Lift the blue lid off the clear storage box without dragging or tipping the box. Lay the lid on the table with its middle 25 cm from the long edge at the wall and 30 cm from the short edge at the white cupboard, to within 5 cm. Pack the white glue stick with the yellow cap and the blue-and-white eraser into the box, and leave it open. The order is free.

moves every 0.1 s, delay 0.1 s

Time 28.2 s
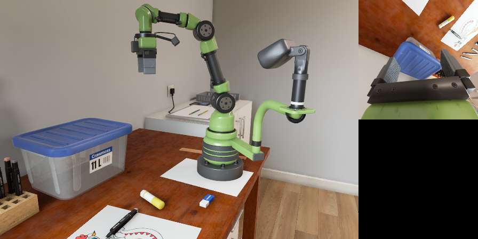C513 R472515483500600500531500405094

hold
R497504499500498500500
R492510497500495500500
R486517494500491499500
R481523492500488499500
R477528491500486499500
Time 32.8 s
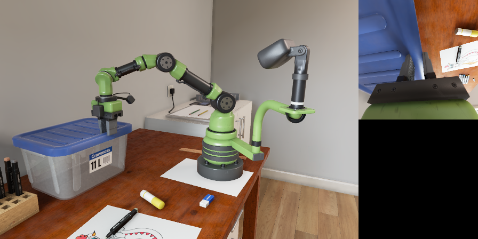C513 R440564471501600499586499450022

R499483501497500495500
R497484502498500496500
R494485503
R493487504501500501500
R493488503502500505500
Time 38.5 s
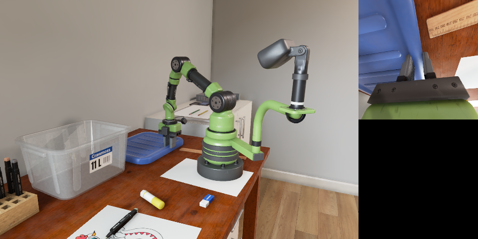C513 R489605550500600500586500450022

hold
hold
hold
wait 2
R500496499
R501492498
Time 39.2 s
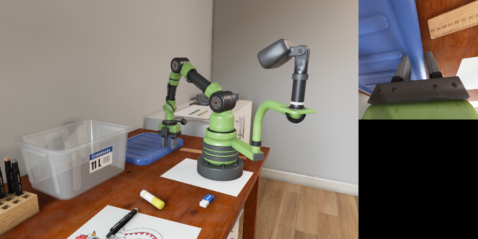C513 R488605550500600500586501450037

R501489491499500499500
R502489481499499498511
R503491470498499498500
R503492462498499498500
R504493456498500498500
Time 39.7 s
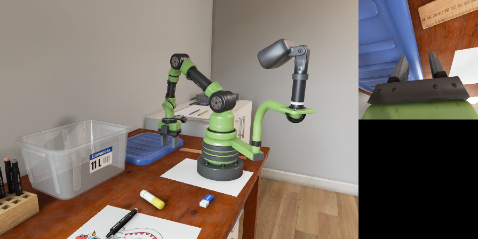C513 R489601543501600499587498450048

R505493451499499497500
R505494447499499497500
R506494445499499496500
R506495443499499496500
R507495442499499496500
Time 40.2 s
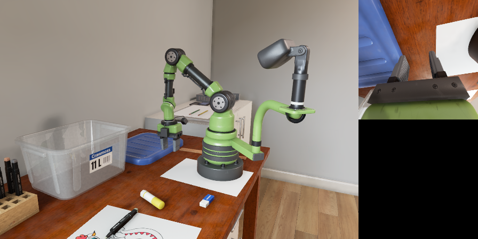C513 R491599522506600498587494451048

R508496441500499496500
R509496441501499496500
R510496442503499496500
R510496443504499497500
R511496444505499497500
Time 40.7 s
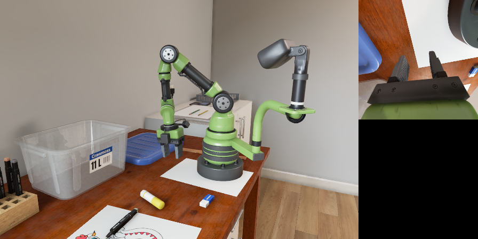C513 R494597500511599499587490453048

R512497445505499497500
R513498445505499498500
R515498445505499499500
R518498446505500499500
R521498447505501500500
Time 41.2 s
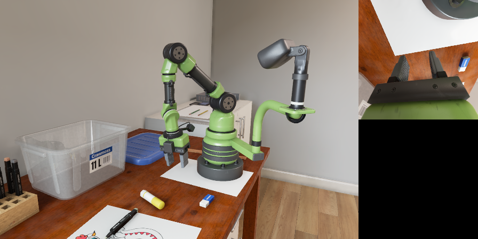C513 R500595474514599508588492453048

R524498448504501501500
R527498449504502501500
R528498451503502501500
R529499454502502501500
R528500457501502501500
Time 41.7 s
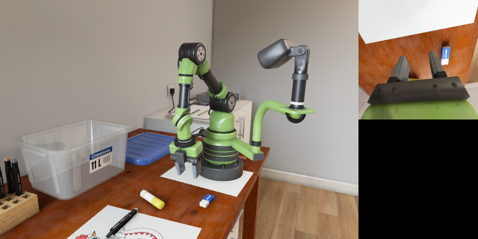C513 R510594454512598515587496451048

R526500460501502501500
R524501465501502501500
R520502470501502501500
R514504479501501501500
R508505487501501501500
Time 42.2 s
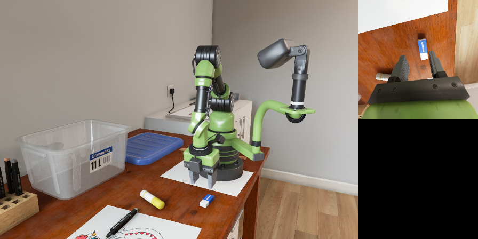C513 R520595439511598517586499449048

R503504494
hold
R500501499
hold
hold
R500505501
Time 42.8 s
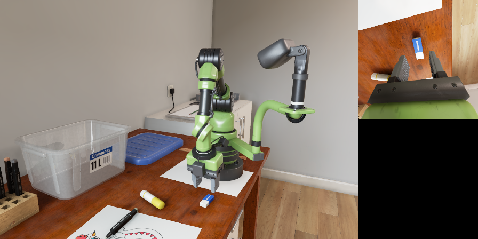C513 R522596437510598518586500448048

R501511502
R502518503
R503523504
R503525505
R502523505
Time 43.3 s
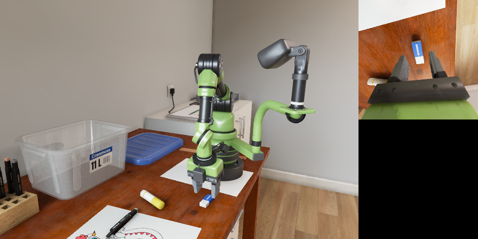C513 R522602438510598518586500448048

R502518504
R501513503
R501508501
hold
hold
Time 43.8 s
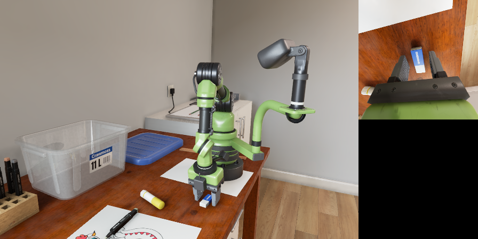C513 R523609439510598518586500448048

hold
R500500500500500500470
hold
hold
hold
hold
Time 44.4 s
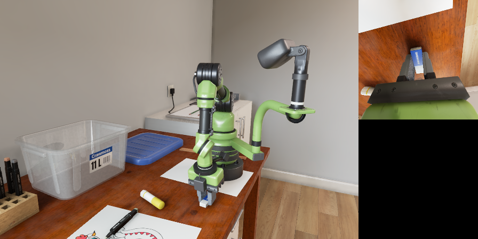C513 R523609439510598517586500449021

R500496500
R500492500
R500485500
R500479500
R500476501
R500476501
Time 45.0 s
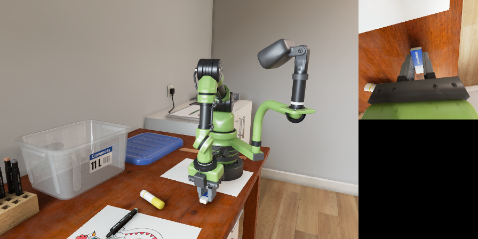C513 R523605439510598517586500449021

R500481500
R500486500
R500492500
hold
hold
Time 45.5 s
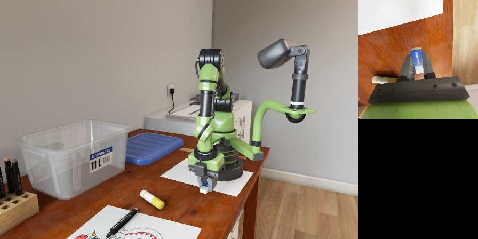C513 R523597439510598517586500448021

hold
R492496503500498500506
R484491506500496501500
R475486511499495501500
R469482513499494502500
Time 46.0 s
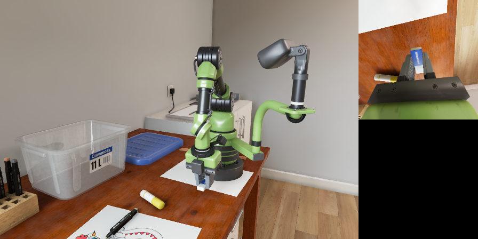C513 R520595440509598518587500451021

R463480516499493502500
R459477518500492502500
R456476519500491502500
R454474520500491503500
R452474521500491503500
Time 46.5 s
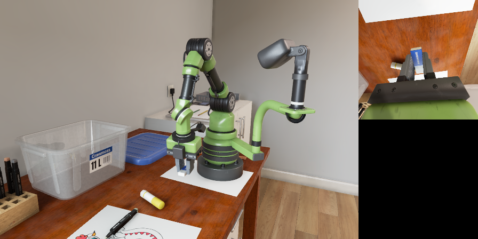C513 R504586447506598517592501460021

R451473522500491503500
R450473522500491503500
R449472522499491503500
R449473522499490504500
R449473523499490504500
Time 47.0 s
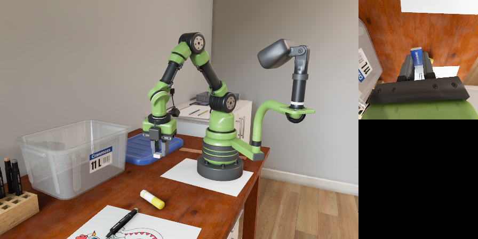C513 R484575456500599516596504472021

R449474523500490504500
R448474523500490504500
R448476522500491503500
R449477522499491503500
R450480522499490503500
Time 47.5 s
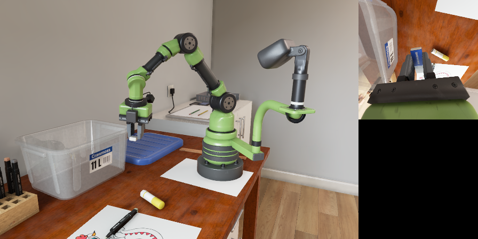C513 R462564465494599514599508486021

R450484522499490504500
R451489521499490504500
R452494520498490504500
R454501519498490504500
R456508518498490504500
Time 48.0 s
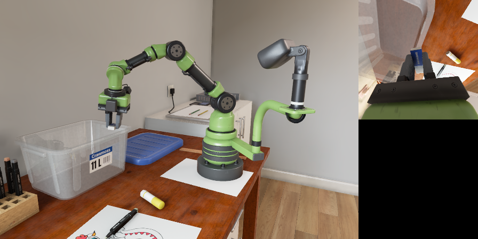C513 R442559474488599511599512499021

R459517516499490504500
R462524514499490504500
R466532512499491504500
R469538510499491504500
R473543507499491504500
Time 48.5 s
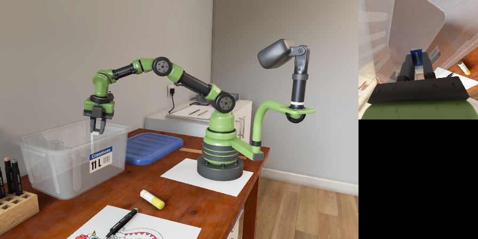C513 R426567480482598507598517512021

R476547506499491504500
R480550504499491504500
R484551502499492505500
R488551501499493505500
R491550501500494505500
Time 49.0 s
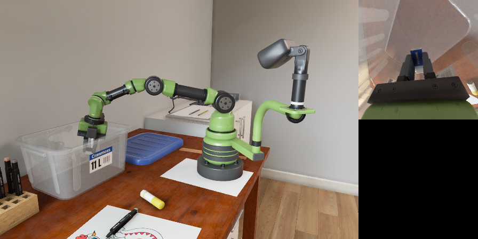C513 R418585482477597503595522523021

R494546501500495505500
R496540501499496504500
R498530501
R499521501
R500513500
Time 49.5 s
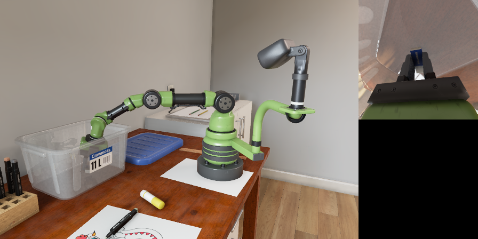C513 R415604483470596500591528530021

R500507500
hold
R500502500500500500510
hold
hold
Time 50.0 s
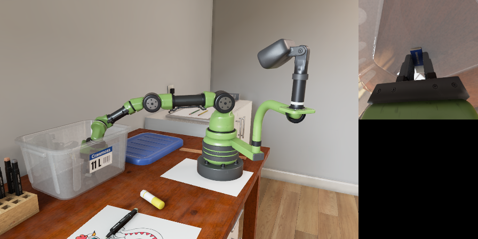C513 R415606483470595500591528530031

hold
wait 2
R500495500
R500490500500499500500
R501480499501498499500
R502472498501497498500
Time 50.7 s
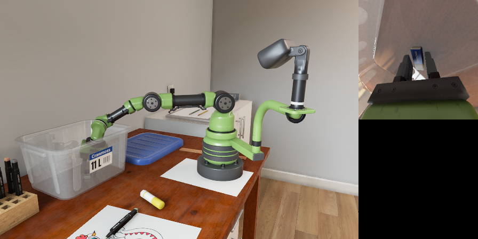C513 R415605483470595500591528530031

R504463496501497498500
R505458495502496497500
R507453494502495497500
R509451493502494496519
R511449491502494497500
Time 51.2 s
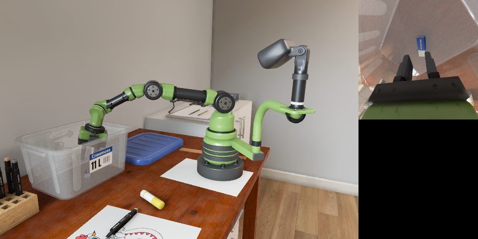C513 R417591481473596501590525535031

R512450490502494496500
R515451489502494497500
R517454488502494497500
R521459486502494497500
R524465483502494496500
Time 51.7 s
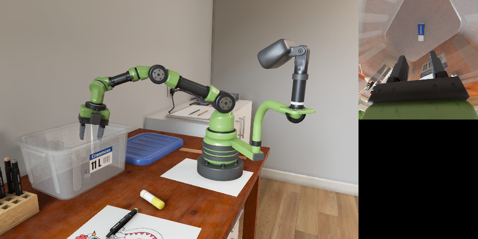C513 R422570477477597501588520544050

R528474480502494496500
R532482477502494496500
R535493475502495496500
R538501473501495496500
R539510472501495496500
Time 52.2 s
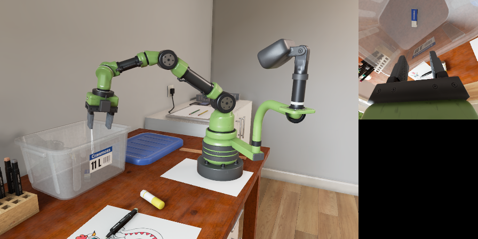C513 R434559469482598503585514551050

R540515471501495497500
R540521472501496497500
R540526472501496497500
R539530473500496496500
R538533473500496496500
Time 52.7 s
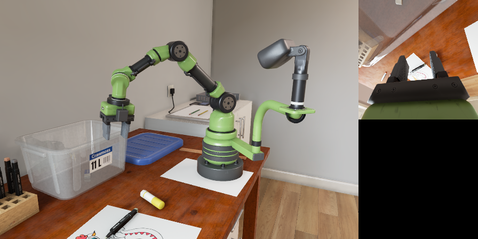C513 R450566457486599503582510557050

R538534474501496496500
R537535474501496496500
R536535476501496497500
R534535477500496497500
R532534478500496497500
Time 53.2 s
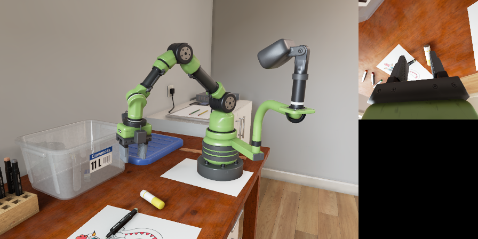C513 R466580446491599504578505562050

R530532479500497497500
R526529482501497497500
R522525485501497498500
R515518490501497498500
R509512494
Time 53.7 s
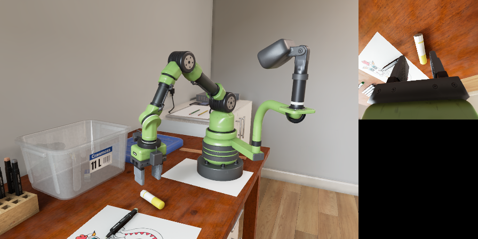C513 R478593438494600505575501566050

hold
hold
R500501500
hold
hold
R500505501
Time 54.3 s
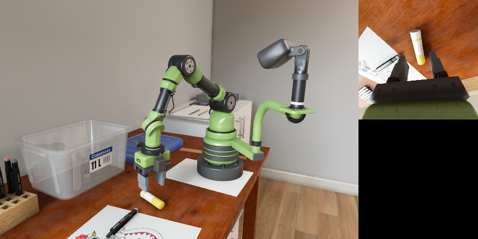C513 R480596437495600505574500567050

R500511501
R499518502
R499523502
R499525502
R499524502
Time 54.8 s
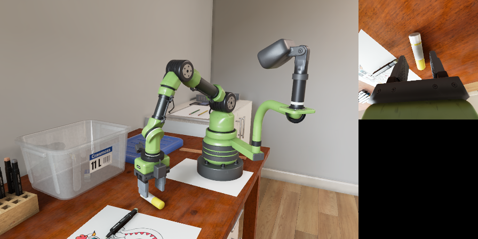C513 R480602437495600505574500567050

R499519501
R499513501
R499508500
hold
hold
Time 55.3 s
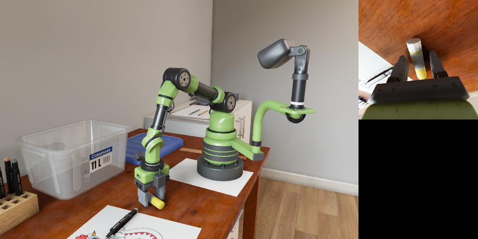C513 R479609438495600505574500567050

hold
R500500500500500500469
hold
hold
hold
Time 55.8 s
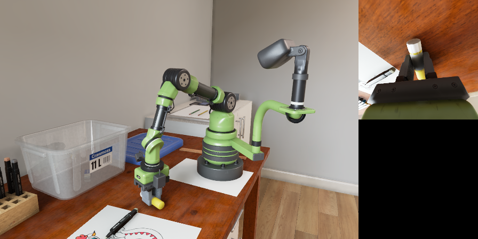C513 R479609438495600505574500567023

hold
R500496500
R500492500
R500484500
R500479500
R500475500
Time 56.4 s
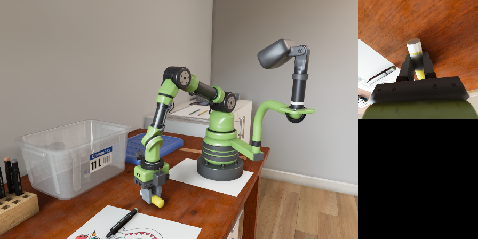C513 R479607438495600505574500567023

R500476500
R500481500
R500486500
hold
hold
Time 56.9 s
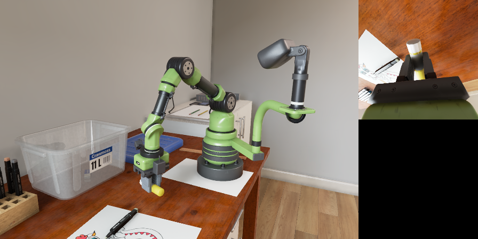C513 R479598438495600505574500567023

hold
hold
R496493504
R492486508
R486479512500500501500
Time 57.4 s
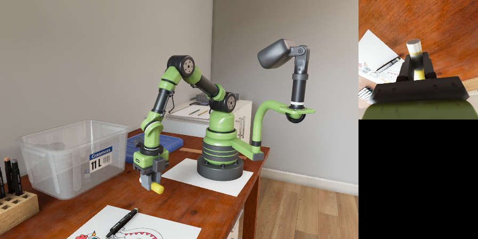C513 R479596438495600505574500567023

R483474515
R480470518500500502500
R478466520
R476464521499500502500
R474463522
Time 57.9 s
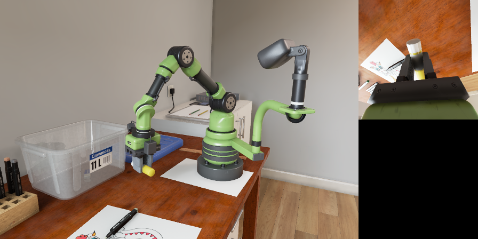C513 R471584445494600505574502567023

R473463523500500502500
R472464525500500502500
R471464526500500502500
R470466526499500502500
R469469527499500502500
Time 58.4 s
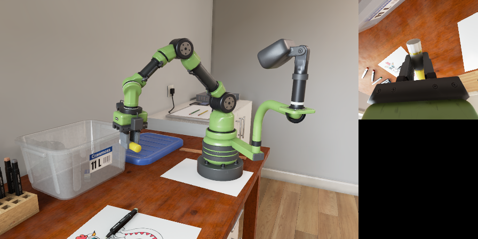C513 R460569455491600504574504567023

R467473528499500502500
R466478529499500502500
R464483530498499502500
R464488531
R463493531498499502500
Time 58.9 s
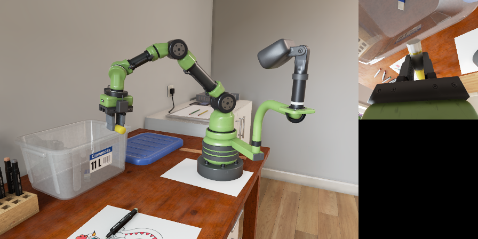C513 R446559467489599501574507567023

R464499530
R466504530498499502500
R468510528
R472516526498499501500
R476523522499499501500
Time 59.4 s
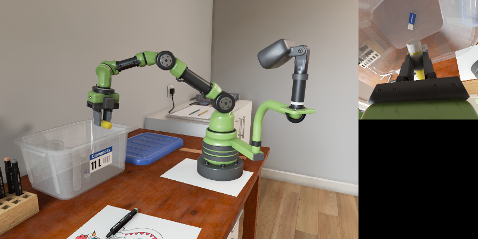C513 R431560479487599498573510568023

R481530519499498501500
R486536516500497500500
R491541513
R495545510500497499500
R498547508501497499500
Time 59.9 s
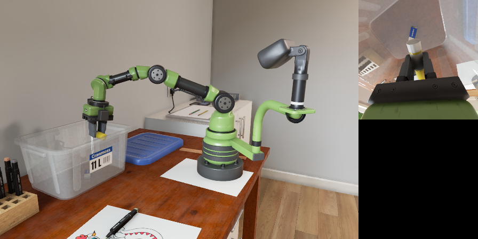C513 R424574486487599497571511570023

R500548507501497499500
R502548505501497500500
R503547504
R504544503501498500500
R505540503501498500500
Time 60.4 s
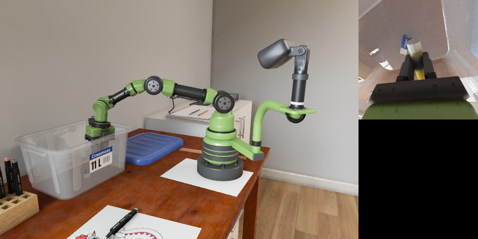C513 R425594489488599498568510573023

R505536502
R503528502500499500500
R502520501
R501512500
R500506500
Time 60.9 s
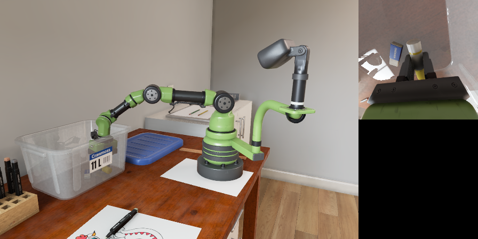C513 R426606489489599498567509574023

R500503500
R500501500500500500510
hold
hold
hold
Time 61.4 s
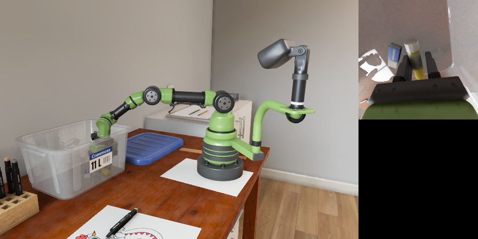C513 R426608489489599498567509574033

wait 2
R500496500
R499490500
R498481500
R498472499500499499500
R499464499
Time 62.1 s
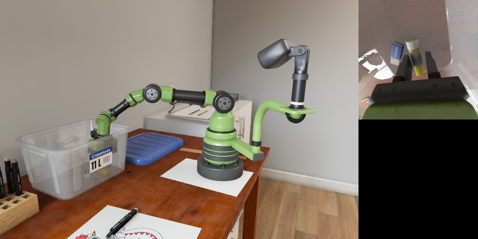C513 R426604489489599498567509574033

R500458499
R503454500500500499500
R507452501500500498500
R510450501
R513449501
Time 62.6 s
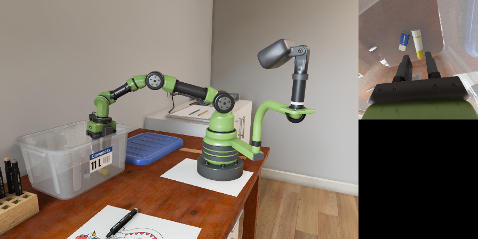C513 R426588489490599498566508575033

R516449501
R518449501500500500540
R519451501500500500540
R519452501500500501540
R519455501500500501533
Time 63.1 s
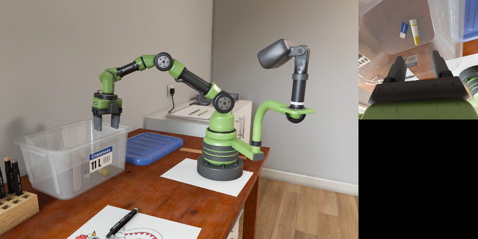C513 R434564490490600498566508575071

R518459501
R516465501
R514471501
R509481501500500500500
hold
